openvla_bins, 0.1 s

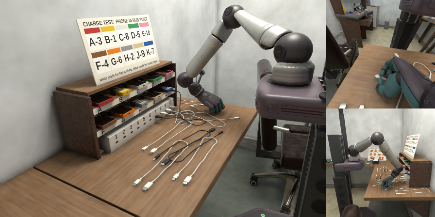R 276 9 1237, 37 65 66, 75 21 -63, 0, tips 17 35 106, 20 53 104, 6 43 69, -10 41 61, -21 40 55. Base. Camera 479, -5 -93 -37

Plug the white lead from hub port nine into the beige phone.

128 128 128 128 128 128 0 128 128 128 128 128 128 128 128 128 128 128 128 128 128 128 128 128 128
